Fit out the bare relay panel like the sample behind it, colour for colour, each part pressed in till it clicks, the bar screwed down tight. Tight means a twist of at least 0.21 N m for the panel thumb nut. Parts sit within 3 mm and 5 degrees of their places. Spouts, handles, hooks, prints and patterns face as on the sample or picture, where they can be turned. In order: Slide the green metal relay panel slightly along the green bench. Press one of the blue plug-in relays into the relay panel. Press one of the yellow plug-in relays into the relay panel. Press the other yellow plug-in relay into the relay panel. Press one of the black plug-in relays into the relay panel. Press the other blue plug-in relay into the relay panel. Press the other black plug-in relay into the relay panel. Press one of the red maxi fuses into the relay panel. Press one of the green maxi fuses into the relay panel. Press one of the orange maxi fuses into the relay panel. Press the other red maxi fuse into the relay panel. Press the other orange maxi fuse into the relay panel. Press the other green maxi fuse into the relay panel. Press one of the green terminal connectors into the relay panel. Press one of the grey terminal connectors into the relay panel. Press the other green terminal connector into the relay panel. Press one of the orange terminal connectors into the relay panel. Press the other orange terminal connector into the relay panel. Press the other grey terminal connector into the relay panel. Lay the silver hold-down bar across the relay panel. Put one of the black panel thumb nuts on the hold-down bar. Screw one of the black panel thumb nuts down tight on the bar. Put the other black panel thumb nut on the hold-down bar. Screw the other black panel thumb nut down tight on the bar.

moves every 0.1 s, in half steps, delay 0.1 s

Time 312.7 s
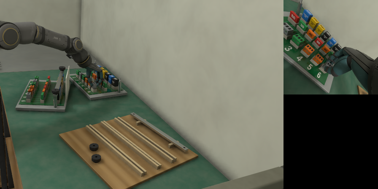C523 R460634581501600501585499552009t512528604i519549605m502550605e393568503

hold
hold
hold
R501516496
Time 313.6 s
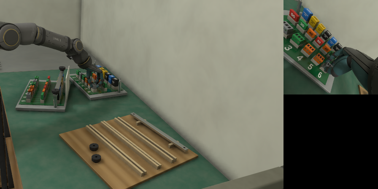C523 R460635580500600500586500551009t512527604i521549605m502550605e393568503

Rt500499500m498501500
R501492496t500498499i500501499m499501499
R503468495i500502499m500502499
R508442490502498500500t500495500i500506500m500505499
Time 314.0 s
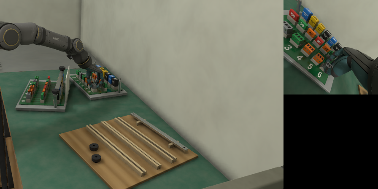C523 R460635580500600500586500551014t512525604i521551605m500552605e393567503

R525422471502498498500t500493501i499509501m502509500
R545422449504496497500t500497501i499505501m503505501
R565442424503494495500t500497500i499503500m503503500
R579466412503494495500t500499500m503501500
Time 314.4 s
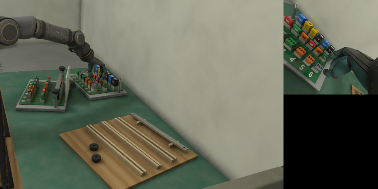C523 R465623575501600501585498553026t512520604i520559605m503559605e395560497

R585488404503492493500i500501500
R587498402503492495500
R589504401505492495500
R587504402505492493500
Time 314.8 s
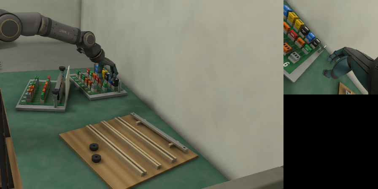C523 R479620559504600503582494556028t512519604i520559605m505560605e402556487

R589504401505492493500
R587504402505492493500
R587504402505492495500
R587508404505494495500
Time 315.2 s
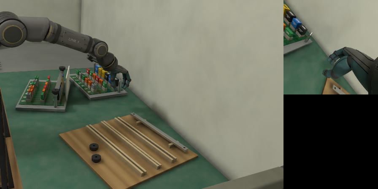C523 R494621543508599507579490560028t512519604i520560605m505560605e410558476

R584524407503494495500
R577542414503494495500
R559560434503496495500
R537566458503496495500
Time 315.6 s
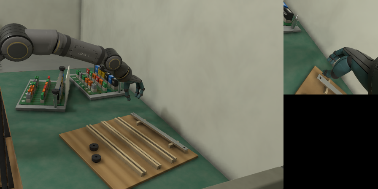C523 R508626528510599509577486563028t512519604i520560605m505560605e418568468

R517550481
hold
hold
hold
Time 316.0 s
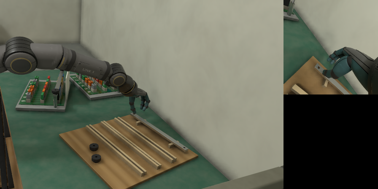C523 R512634524512599510576484564028t512519604i520560605m505560605e420572466

hold
hold
hold
R498500500
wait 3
B500499500
B501491500
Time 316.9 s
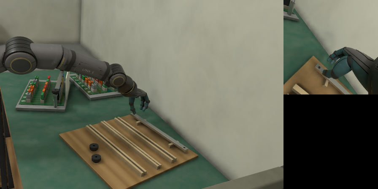C523 R511634524512599510576484564028t512519604i520560605m505560605e420572466

B503476500
B505460500
B506449499
B506445499
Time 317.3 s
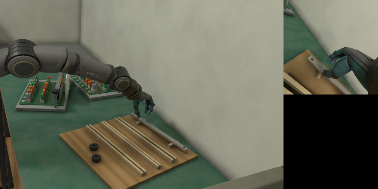C523 R519634512512599510576484563028t512519604i520560605m505560605e428572455

B506448499
B505459500
B503475500
hold
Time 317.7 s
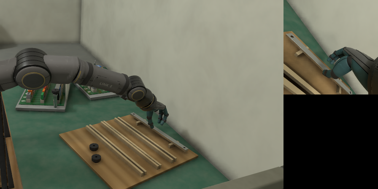C523 R529634497512599510576484563028t512519604i520560605m505560605e438572440

hold
hold
hold
hold
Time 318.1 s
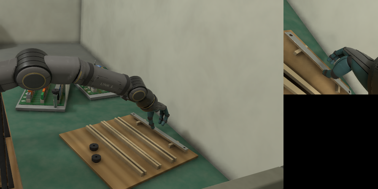C523 R529634498512599510576484563028t512519604i520560605m505560605e438572440

hold
hold
R500512502
R503524506
R503532506
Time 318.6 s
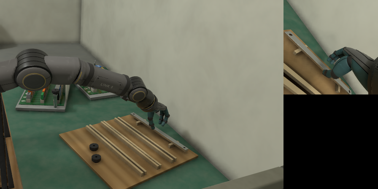C523 R529635498512599510576484563028t512519604i520560605m505560605e438573441

R503528504
R500518500
hold
hold
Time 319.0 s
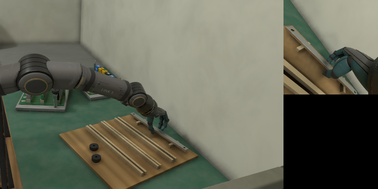C523 R529639499512599510576484563028t512519604i520560605m505560605e439575441

Rt500503500i500497500m500498500
Rt500505500i500495500m500496500
Ri500495500m500496500
Rt500504500i500495500m500496500
Rt500503500i500495500m500496500
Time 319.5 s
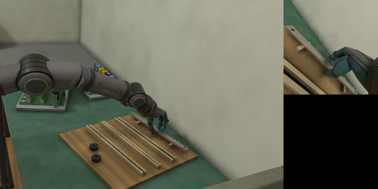C523 R529639499512599510576484563020t512523604i520555605m505556605e439575441

Rt500503500i500494500m500496500
Rt500503500i500494500m500495500
Rt500499500i499499499m500495500
Ri499500499m500495500
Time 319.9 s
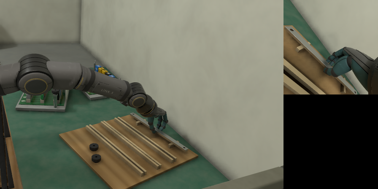C523 R529639499512599510576484563014t512525605i521550606m505551605e439575441

Rt501504499i499496499m500500499
Rt501510498i499494499m500499499
Rt501512497i499493499m500498498
hold
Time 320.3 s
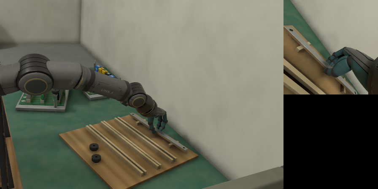C523 R529639499512599510576484563013t513525604i520549606m505550605e439575441

Rm500496498
hold
hold
R500474500
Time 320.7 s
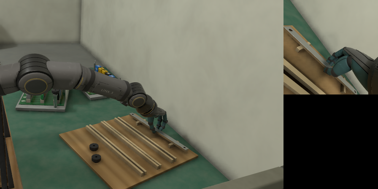C523 R529639499512599510576484563012t512525604i520549606m505550605e439575441

R497450505500502500500
R486434531502504498500
R469436561502506498500
R456444588503508495500
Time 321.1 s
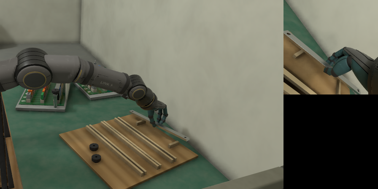C523 R527631503513599510577483562012t512525604i520549606m505550605e436569443

R451450597503510495500
R450456599503512495500
R450458601503512495500
R449460604503510495500
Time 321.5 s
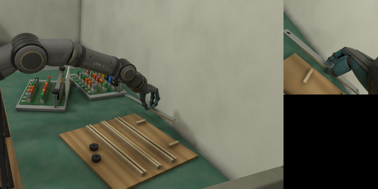C523 R519623520516598511580481557012t512525604i520549606m505550605e429564455

R450464601503510495500i499493497m500497499
R456480588
R465496570502506498500
R478502543
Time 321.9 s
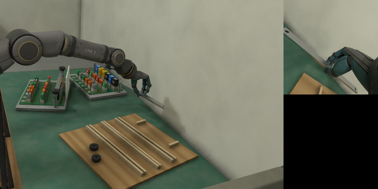C523 R511619535518598512582478553012t512525604i520549605m506551605e423565465

hold
Rt503510498
hold
hold
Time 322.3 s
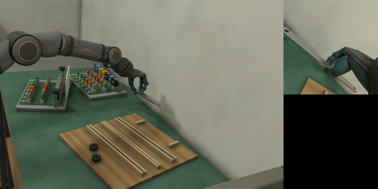C523 R510619538519597512583478552012t512525605i520549605m506550605e422566467

hold
hold
R501500496
hold
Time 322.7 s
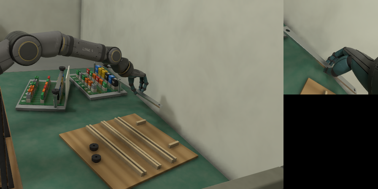C523 R510619538519597512583478552012t513525605i520549605m506550605e422566467

R501498496
hold
R502498498
hold
B500501500
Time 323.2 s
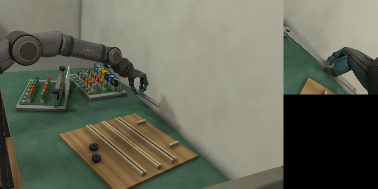C523 R510620538519597512583478552012t513525605i520549605m506550605e422566467

B500506500
B500515500
B500527500
B500539500
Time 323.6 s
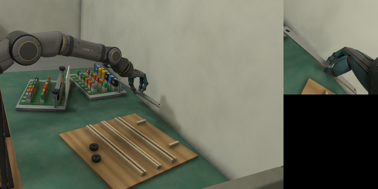C523 R509620541519597512583478552012t513525605i520549605m506550605e419566471

B500549500
B500557500
B500564500
B500568500
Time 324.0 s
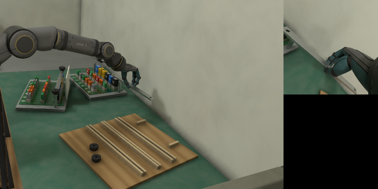C523 R499620559519597512583478552012t513525605i520549605m506550605e409566491

B500571500
B500571500
B500570500
B500567500
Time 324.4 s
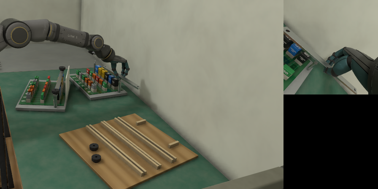C523 R486620585519597512583478552012t513525605i520549605m506550605e396566516

B500561501
B500554501
B500544500
B500534499
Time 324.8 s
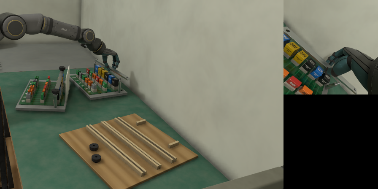C523 R475620606519597512582478552012t513525605i520549605m506550605e386566536

B500523500
B500512500
Rt503511497m499498499
hold
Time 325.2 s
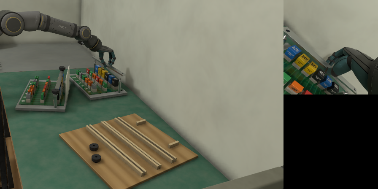C523 R471620613519597512583478552012t513525605i520549605m506550605e383566542

hold
hold
hold
hold
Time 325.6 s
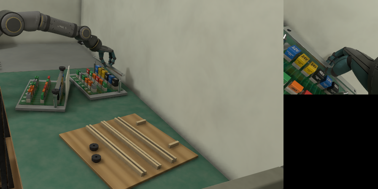C523 R471620613519597512583478552012t513525605i520549605m505550605e383566542

R499508504497504507500
R496516511492506512500
R496524511492506512500
R497524507493504507500
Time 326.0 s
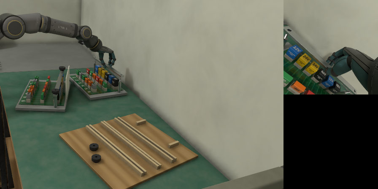C523 R471622614514599508585483550012t513525605i520549605m505550605e384572544

R498516500
R500508498500502502500
hold
R500498498
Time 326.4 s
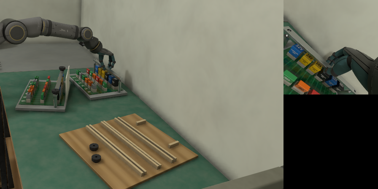C523 R471624615513599507586485549012t513525605i520549605m505550605e385574544

R500498500500500500500
hold
hold
R500498498
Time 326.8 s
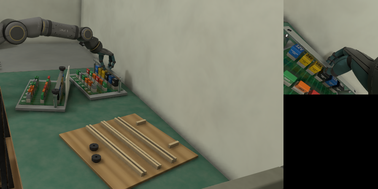C523 R471624615513599507586485549012t513525605i520549605m505550605e385574544

hold
hold
R500506498
R500514498
R500520498t501511497i498492498m500499500
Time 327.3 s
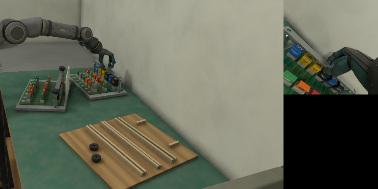C523 R470625615513599507586485549012t513525605i520549605m505550605e385574545

R502518500
R502512500
hold
R500500498
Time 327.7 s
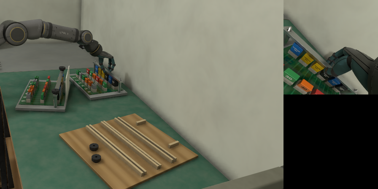C523 R471628615513599507586485549012t513525605i520549606m505551605e385576545

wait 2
Rt501508498i499494498
Rt500503499i500498499m500499500
Rt500499500i500501500m500501500
Rt500499500i500501500m500502500
Rt500498500i499502500m500502500
Rt500497500i499502500m500503500
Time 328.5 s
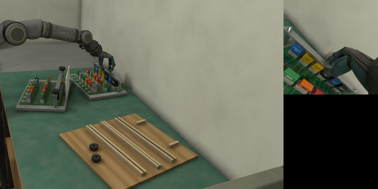C523 R470628615513599507586485549016t512524605i520551606m505553606e385575545

Rt500494500i500507500m500506500
Rt500494500i500509500m500507500
Rt500497500i500507499m500505500
hold
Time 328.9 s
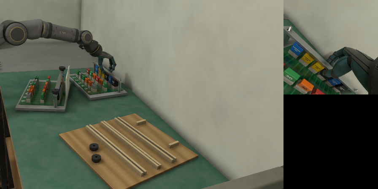C523 R471628615513599507586485549029t512518605i519559606m505559606e385575545

Rt501501500
Ri501500500
hold
R500496498
R500488498t500498500i500502500m501502500
R501464494t500496500i500504500m501504500
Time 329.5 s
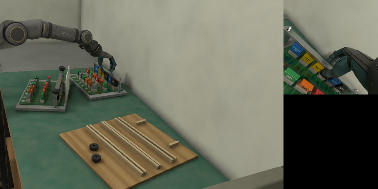C523 R470628615513599507586485549029t513519605i520560605m505560606e385575545

R501440484
R503428451500498500500
R503432418
R504454385500496500500
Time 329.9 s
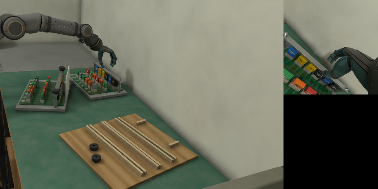C523 R471617608513599507585485550036t513515605i520564605m506564606e383564540

R504478373
R505496365500496500500
R503506365500496500500
R502508363500496500500
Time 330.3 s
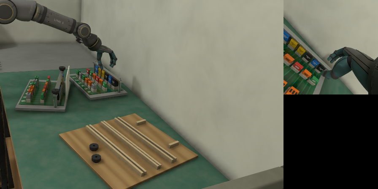C523 R472615586514599508584484552036t513515605i520564605m506564606e382549526

R503510365500496500500
R505510365500496500500
R505510365500494500500
R505508365
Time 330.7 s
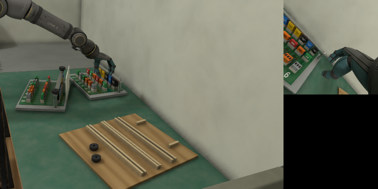C523 R472617563514599508583484554036t513515605i520564605m506564606e382544510

R505508365502494500500
R505508365
R506510362502496500500
R506508362500496500500
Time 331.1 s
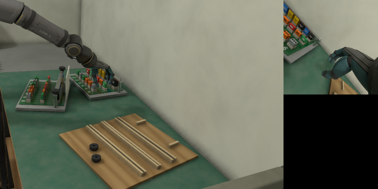C523 R473618541514599510581483556036t513515605i520564605m506564606e381543492

R506510362500494500500
R507508364
R505510365502494500500
R505510365
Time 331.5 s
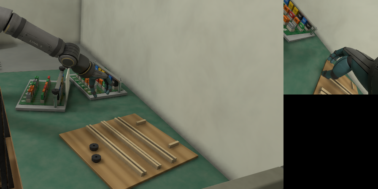C523 R474620518514598510579483559036t513515605i520564605m506564606e379547476

R505510365502496500500
R505510365500496500500
R505510365500496500500
R505510367500496500500
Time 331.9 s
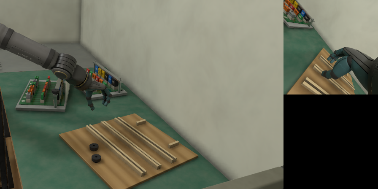C523 R475621494514598511577482561036t513515605i520564605m506564606e376554464

R505514367500496500500
R504528373
R504544381500498500500
R503562412500498498500
